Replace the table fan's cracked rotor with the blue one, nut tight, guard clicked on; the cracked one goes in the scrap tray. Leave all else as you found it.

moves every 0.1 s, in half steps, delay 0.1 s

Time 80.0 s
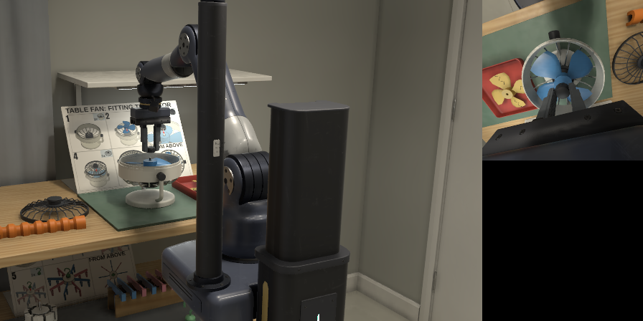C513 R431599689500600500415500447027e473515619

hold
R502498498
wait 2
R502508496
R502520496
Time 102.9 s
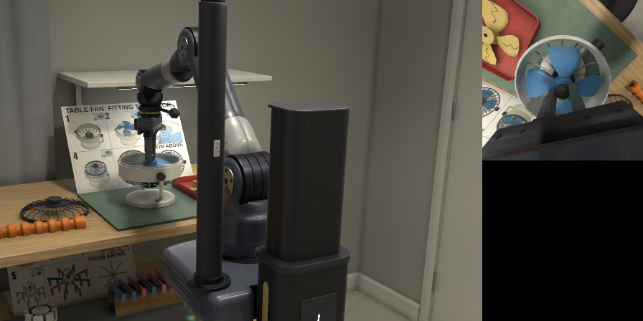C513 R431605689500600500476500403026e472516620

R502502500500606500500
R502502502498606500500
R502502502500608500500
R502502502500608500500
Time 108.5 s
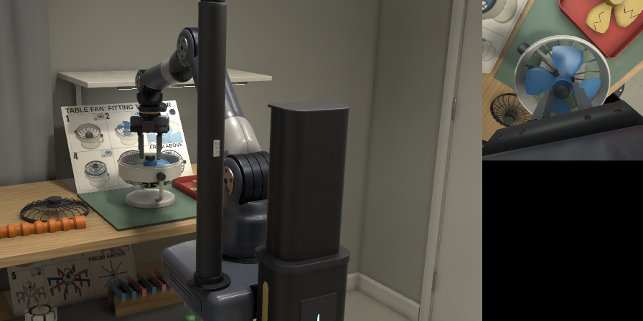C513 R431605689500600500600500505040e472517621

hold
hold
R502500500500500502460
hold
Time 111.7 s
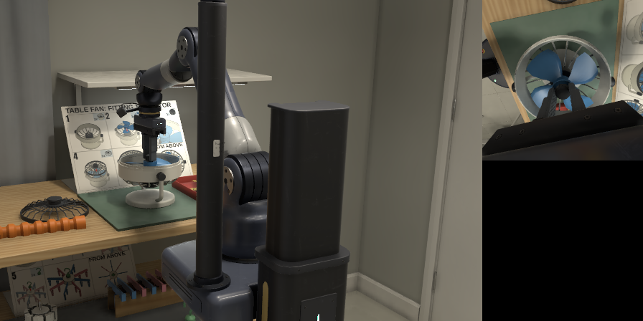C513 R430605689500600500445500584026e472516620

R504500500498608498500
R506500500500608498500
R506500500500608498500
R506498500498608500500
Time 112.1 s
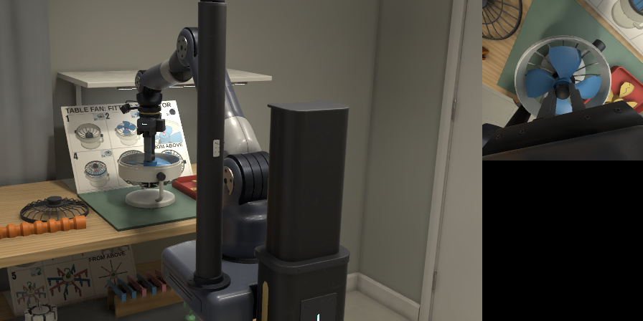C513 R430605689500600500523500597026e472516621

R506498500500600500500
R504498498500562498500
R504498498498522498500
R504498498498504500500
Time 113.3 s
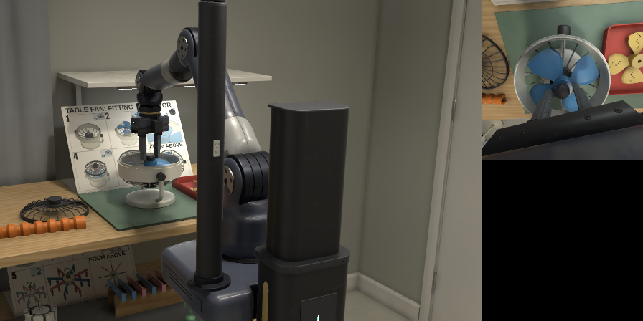C513 R431605689500600500568500573040e472517621

R502498498500396502500
R502498498500394502500
R502498498500394500500
R500498500500392500500
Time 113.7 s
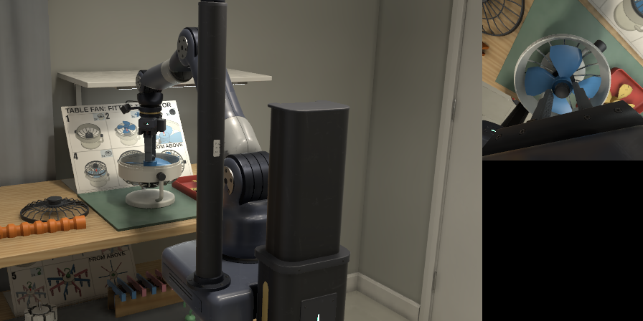C513 R431605689500600500498500600040e472516621

R500498500500392500500
R502498498500392502500
R502498498500394502500
R502498498500394500500
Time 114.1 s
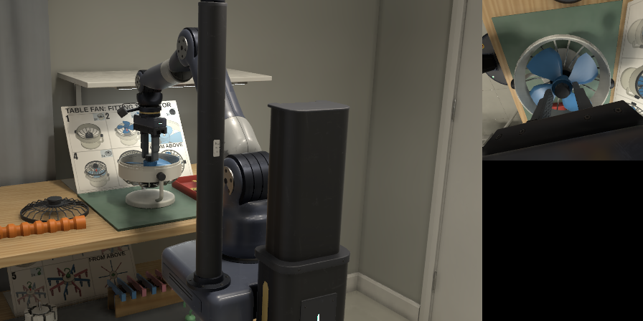C513 R431605689500600500426500567040e472517621

R502500498500394500500
R502500498500392500500
R502498500500392502500
R502498498500394502500
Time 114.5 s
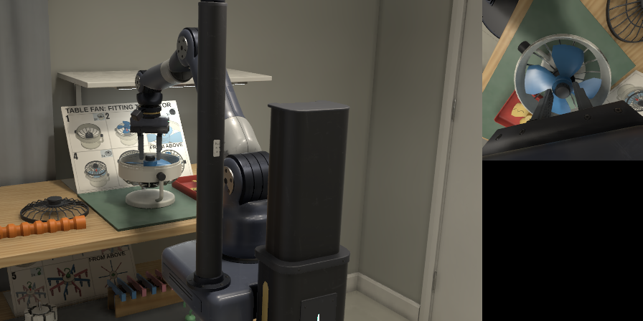C513 R431605689500600500400500493040e472517621

R502498498500394500500
R502498498500394500500
R502498500500392500500
R502498500500394500500
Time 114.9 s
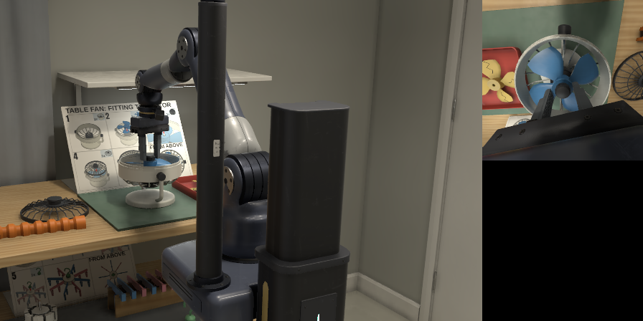C513 R431605689500600500436500423040e472517621

R502498498500394502500
R502498498500392502500
R502498498500392500500
R502500498502394500500
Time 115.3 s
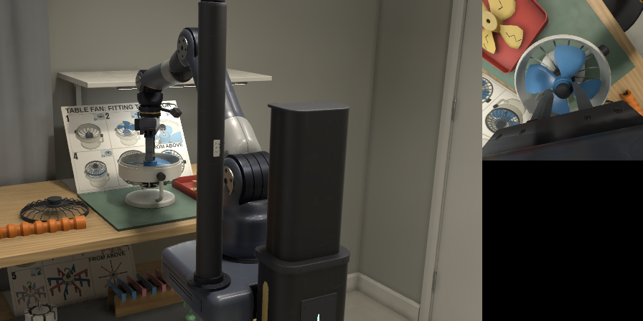C513 R431605689500600500511500401040e472517621

R502500498500392502500
R502498498500394502500
R502498500500394500500
R502498498502394500500
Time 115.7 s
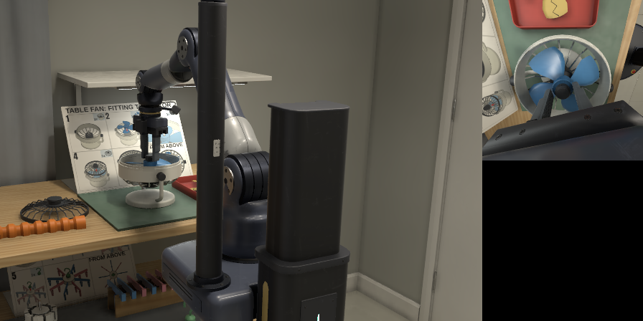C513 R431605689500600500580500440040e472517621

R500498498500394502500
R502498498500400502500
R502498500500438500500
R502498498500478500500
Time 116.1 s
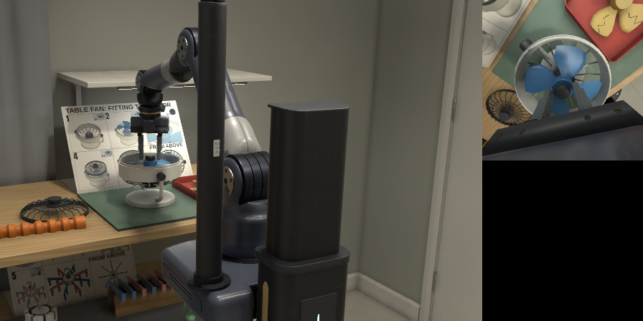C513 R431605689500600500600500510040e472517621

hold
hold
R502498500502500500460
hold
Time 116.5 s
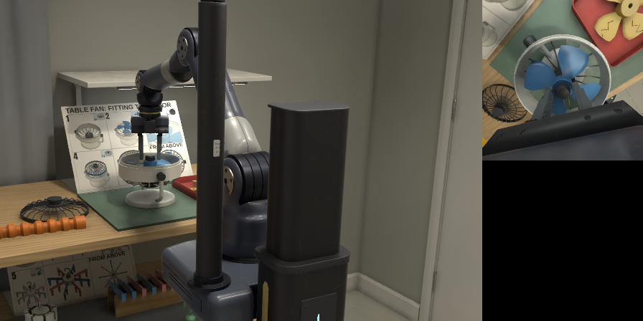C513 R431605689500600500599500513040e472517621

hold
hold
hold
hold
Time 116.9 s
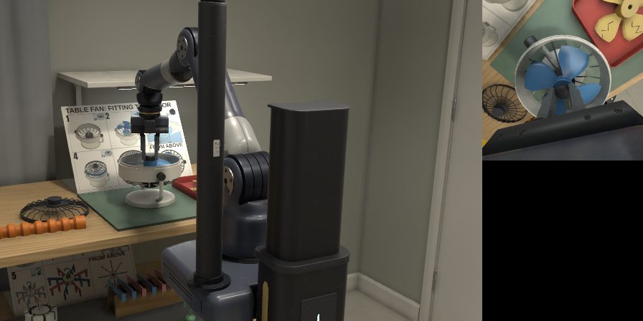C513 R431605689500600500599500514026e472516621

R502498498500508500500
R502498498500546500500
R502500498500584500500
R502500498500604500500
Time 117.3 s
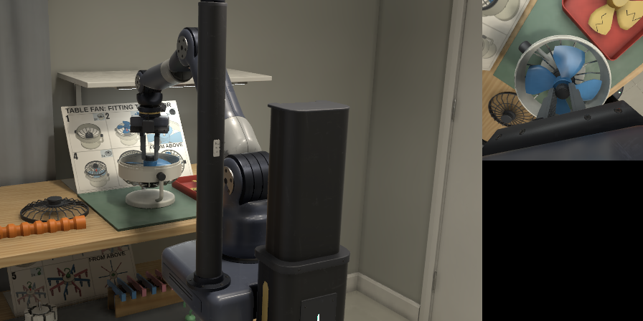C513 R431605689500600500600500490026e472516621

R502502498500606500500
R502502498500606500500
R502504498498606500500
R502504498498608500500
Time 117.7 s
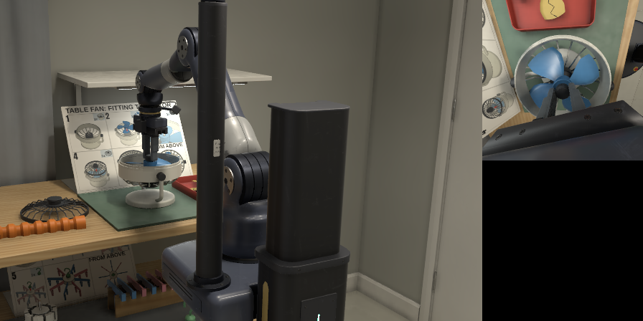C513 R431605689500600500563500422026e472516621

R502504500500608500500
R502504500500606500500
R502504500498606500500
R500504500498606500500
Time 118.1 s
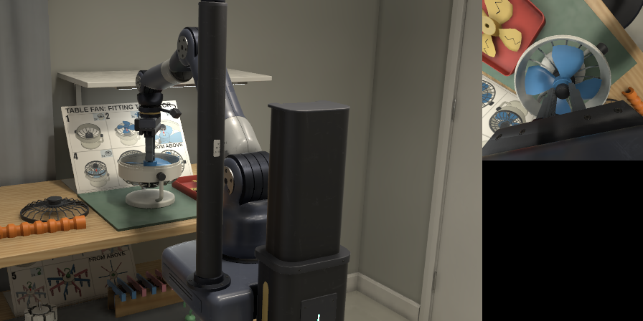C513 R431605689500600500487500401026e472516621

R500504500500608500500
R502504500500606500500
R502504500498606500500
R502504502498606500500
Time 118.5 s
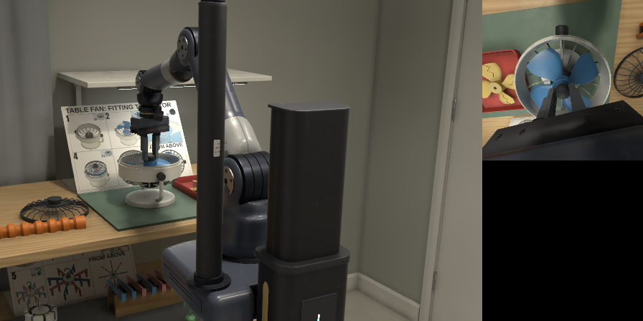C513 R431605689500600500419500441026e472516620

R502504502500608498500
R502504502500608498500
R502504502500606500500
R502504502500606500500
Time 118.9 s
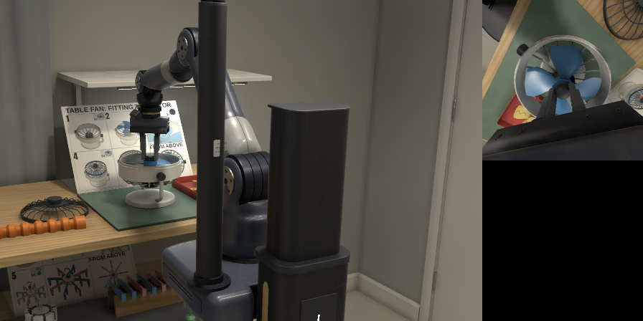C513 R431605689500600500402500517026e472517621

R504504502500606498500
R504504502500606498500
R504504502500606498500
R504504500500608498500
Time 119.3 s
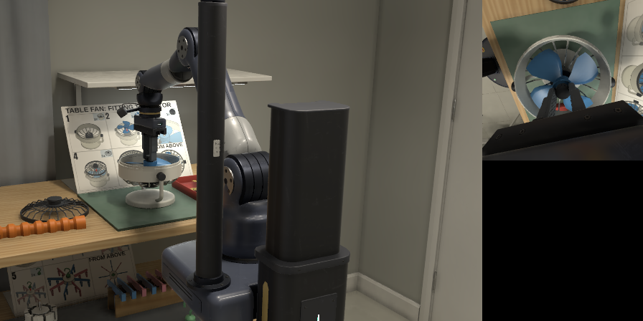C513 R431605689499600500444500583026e472516621

R504504500500608498500
R504504500498608498500
R504504500498604498500
R504504500500590500500
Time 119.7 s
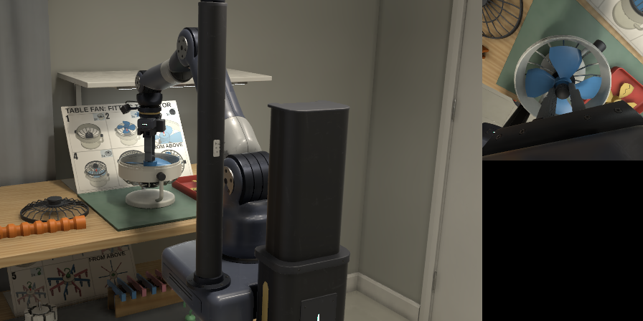C513 R430605689500600500521500598026e472516621

R504504500500574500500
R504502500500562500500
R502502500500550500500
R502502500500530500500
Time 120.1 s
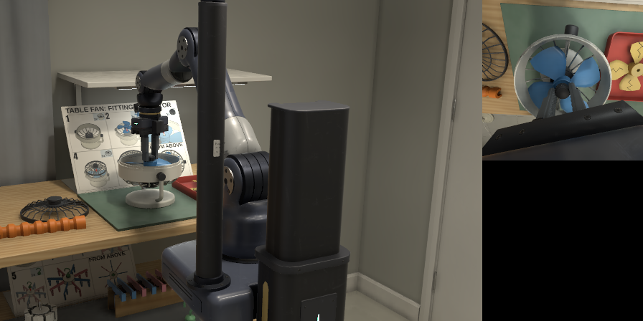C513 R431605689500600500566500575027e472516621

hold
hold
R504500500
R504498500500502500524
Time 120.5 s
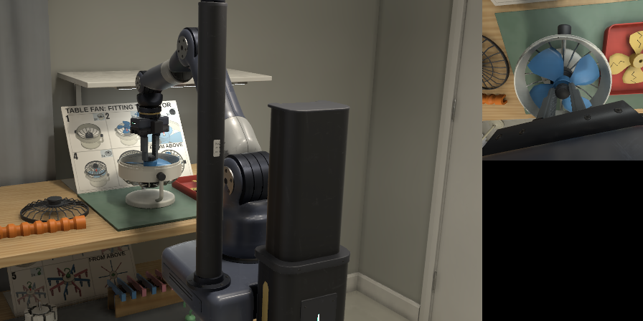C513 R431605689500600500572500570026e472516621

hold
hold
hold
hold
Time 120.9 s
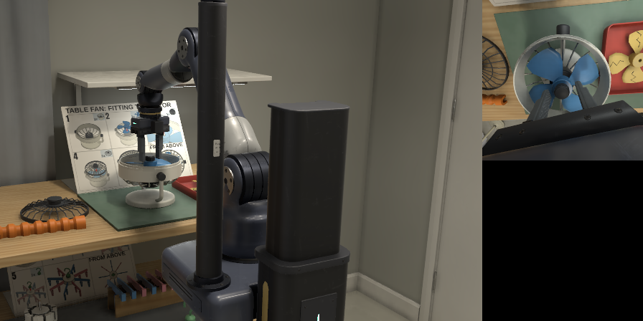C513 R431605689500600500572500569050e472516621

hold
R500470498500500500510
R492444496502498502500
R463442482504492506500
R432456468505488510500
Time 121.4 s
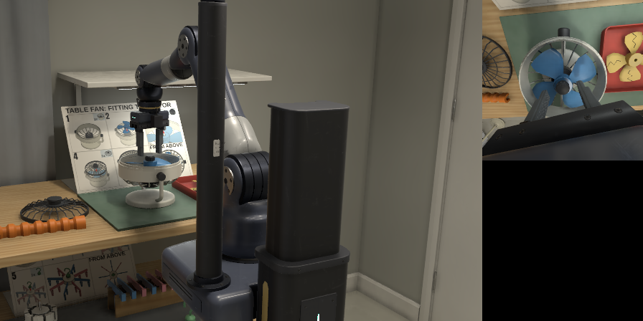C513 R430599689499600501572500569060e472515619

R412472461509486512500
R406486459509484512500
R404494457507484512500
R404498459507484514500
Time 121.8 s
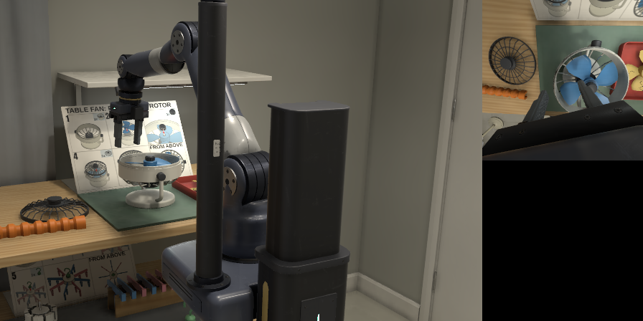C513 R412593682491599506564502577060e468513613

R406500459509484514500
R406504459509486514500
R406512459509486512500
R408522459507484512500
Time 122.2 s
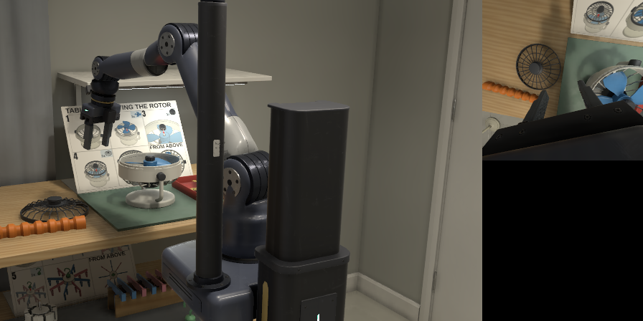C513 R391593673480597510555502584060e461514609

R414536464507484514500
R422554466509486514500
R439570473509486514500
R457580480507486512500
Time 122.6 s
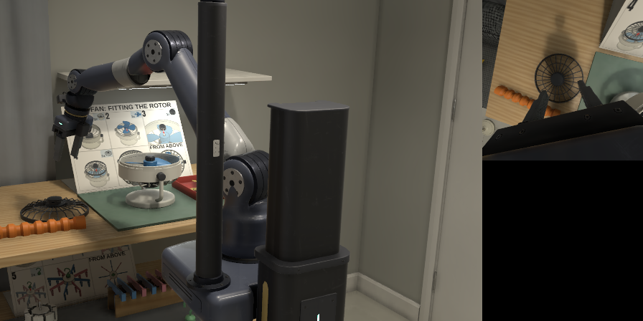C513 R371602665470594514545501589060e453519607

R477576489505488510500
R492560496504492508500
R500536500504496506500
R502516500
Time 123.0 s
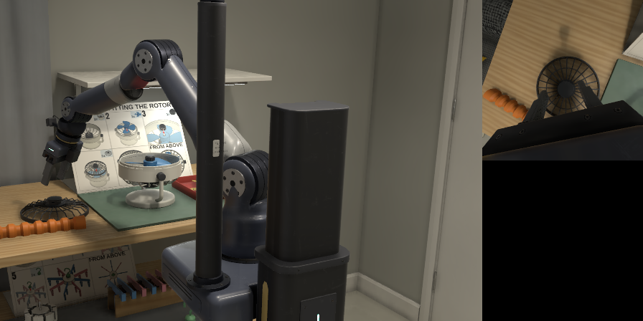C513 R364618662462591515537500593060e447524609

hold
hold
hold
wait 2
R504514498
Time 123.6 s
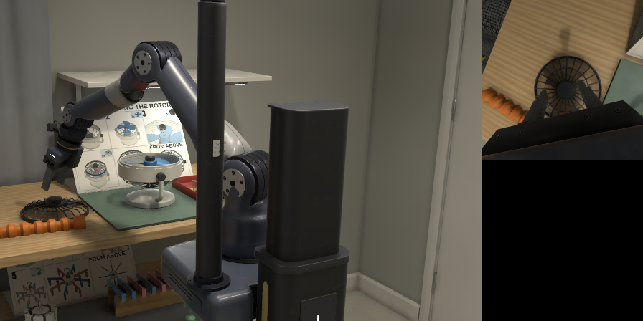C513 R364620662461591515536500593060e447525609

R504532498
R502538500500498500500
R502534500
R504530500
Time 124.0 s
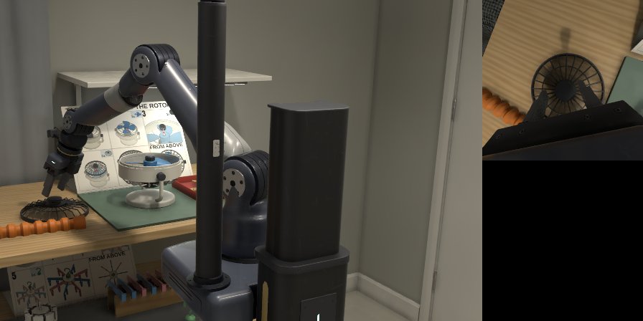C513 R364626662461591515536500593060e445527610

R504524498
R502514498
hold
hold
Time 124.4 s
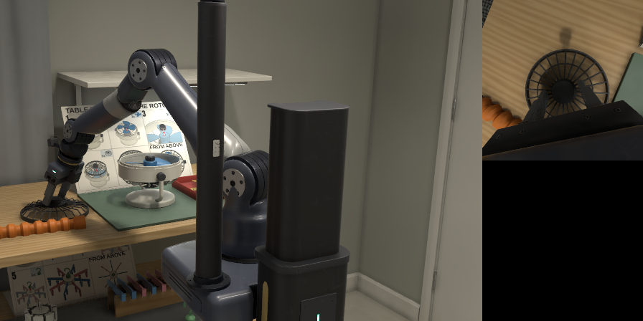C513 R364631662461591515535500594060e444530611

R504496500500500500460
R504498500500500500460
R502498500500500500460
R502498498500500502460
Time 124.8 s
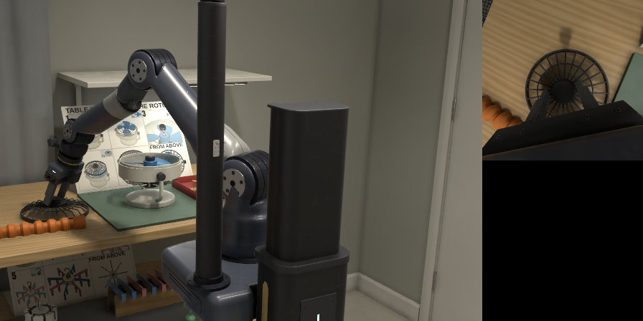C513 R364631662461591515535500594049e444530611

R502498498500500502460
hold
hold
R502498500500500500500
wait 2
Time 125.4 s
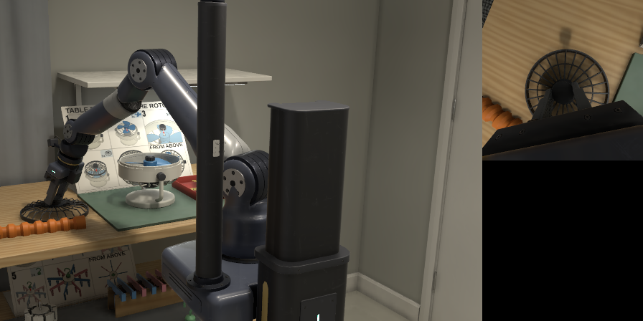C513 R364631662461591515535500594038e444530611

hold
R504468498
R504436500
R506408500500504500500
R508398502500510500500
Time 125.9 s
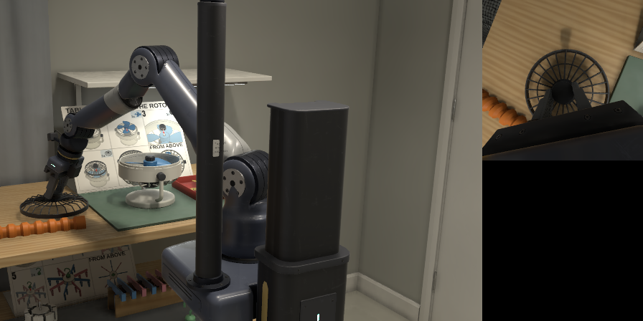C513 R364625662460591515535500594038e446527610

R516392505500512500500
R528396509500512500500
R543402516500514500500
R557410523500514500500
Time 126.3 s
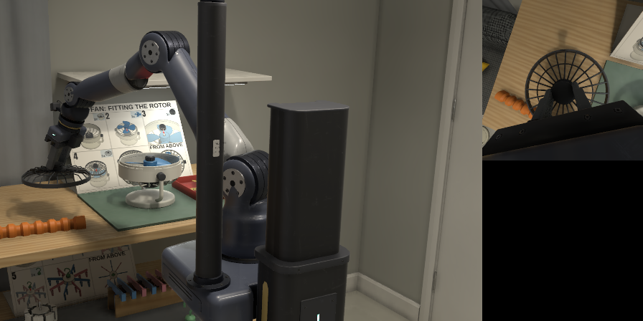C513 R367603663462591518543500590038e453517605

R571426528500514500500
R582442534500516500500
R592460537500516500500
R598474539500514500500
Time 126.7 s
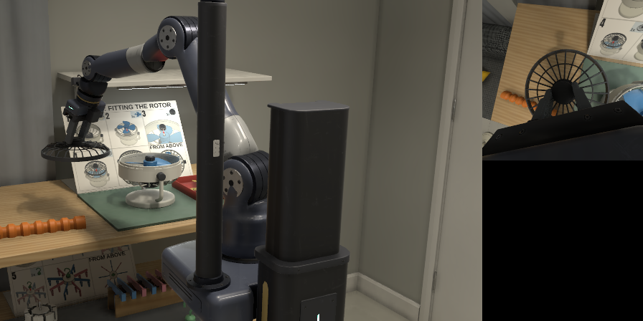C513 R382586669464590523553500585038e464509602

R600486541500514500500
R600494541500516498500
R600498541500516498500
R600500541500514500500
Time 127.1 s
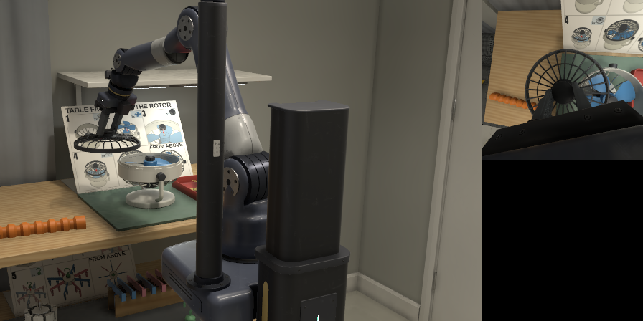C513 R403583678467591526562500578038e475504601

R600506541500514500500
R594512539500514500500
R571520528500512498500
R543526516500508498500
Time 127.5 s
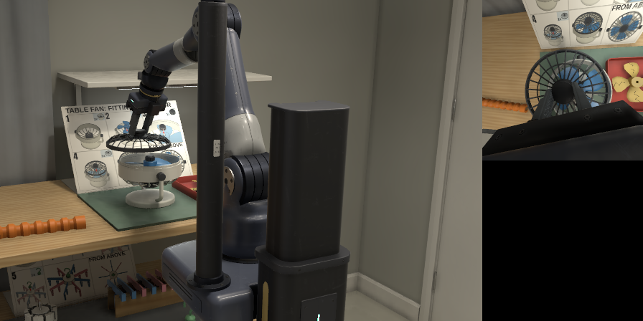C513 R424585688469591529570501571038e483502602

R522520507500504500500
R510508505500502500500
R504502500
hold
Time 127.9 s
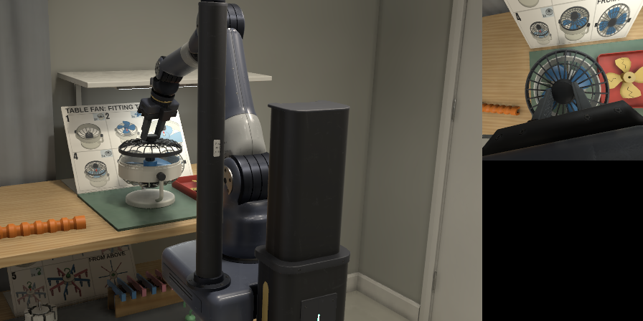C513 R431589690471591531573500568038e484502603

hold
hold
hold
R500512498
R498528498
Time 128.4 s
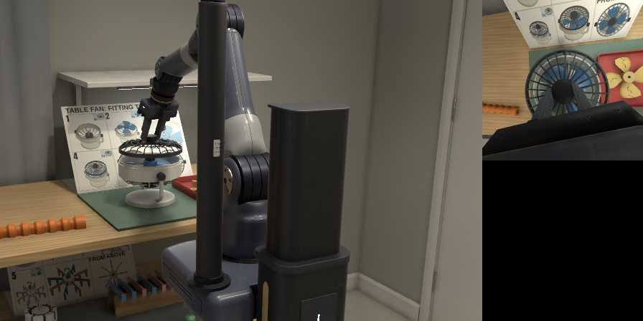C513 R431589690471591531573500568038e484502603

R498528498
R500520498
R502516498
R502516500
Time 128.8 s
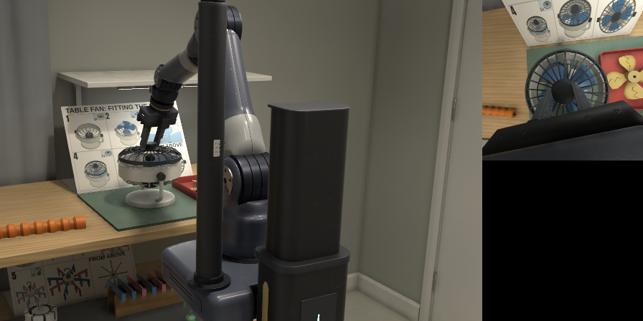C513 R430595690471591531573500568038e483503605

hold
hold
R500500498
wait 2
R502506500
R502510500
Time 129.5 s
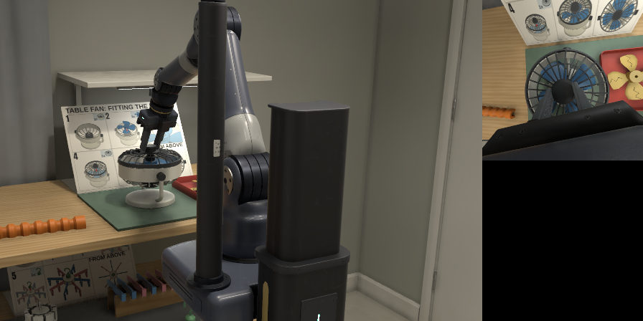C513 R430597690472591531573500568038e483504606

R502516500
R502522500
R502526500
R502532500
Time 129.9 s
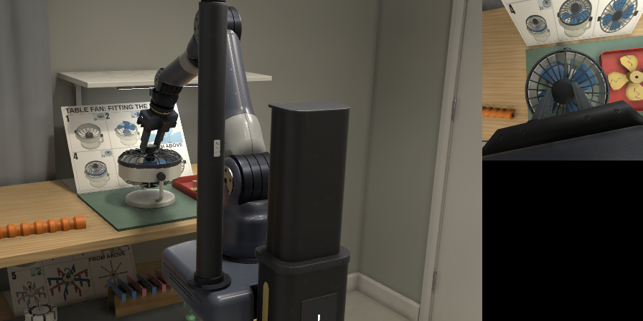C513 R430597690471590532573500568038e483504606

hold
hold
R502522500
R502512500
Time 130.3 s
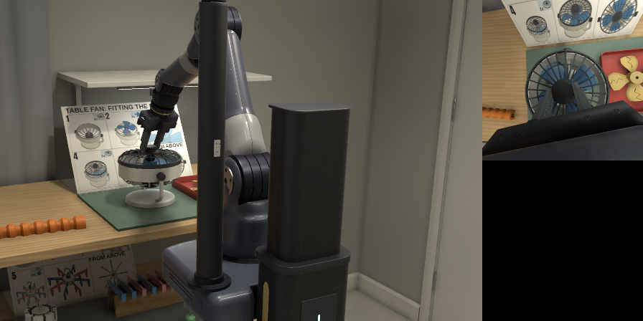C513 R430597690470590532573500568038e483504606

R502502500
R502496500
R502494500
hold
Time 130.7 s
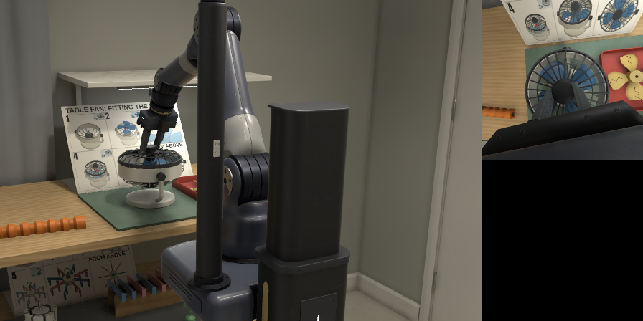C513 R430597690472591531573500568038e483504606

hold
R502496500
R502498498502500502527
hold
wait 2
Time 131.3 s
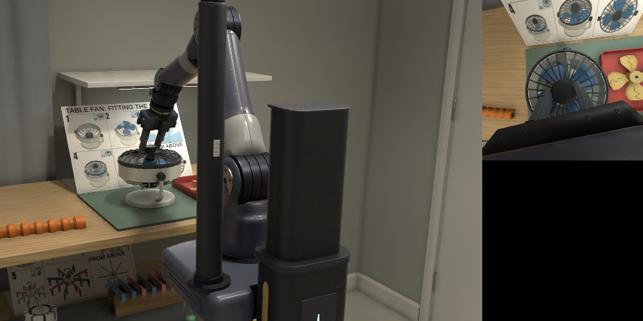C513 R430597690471590531573500568049e483504605

hold
hold
hold
hold
R502472500500500500540
